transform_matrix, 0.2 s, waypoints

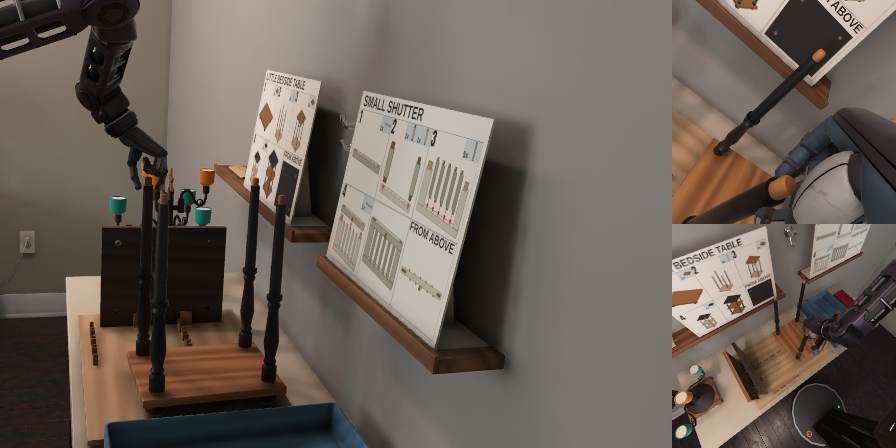R 447 -7 417, 0 0 -100, 100 -8 0, 13, tips 12 21 104, 13 58 105, 5 37 57, -8 34 51, -18 33 45. Base. Camera 271 -1473 707, 36 91 -23, 93 -35 9
matrix: 0.077 0.997 0.000 0.447 0.997 -0.077 0.002 -0.007 0.002 0.000 -1.000 0.417; gripper: 0.013; thumb: 0.012 0.021 0.104; index: 0.013 0.058 0.105; middle: 0.005 0.037 0.057; ring: -0.008 0.034 0.051; little: -0.018 0.033 0.045
base: 0.000 0.000 0.000

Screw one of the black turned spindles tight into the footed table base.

matrix: -0.327 0.945 -0.002 0.447 0.945 0.327 0.007 -0.007 0.007 0.000 -1.000 0.416; gripper: 0.014; thumb: 0.012 0.023 0.104; index: 0.013 0.057 0.105; middle: 0.005 0.037 0.062; ring: -0.008 0.034 0.054; little: -0.018 0.033 0.049
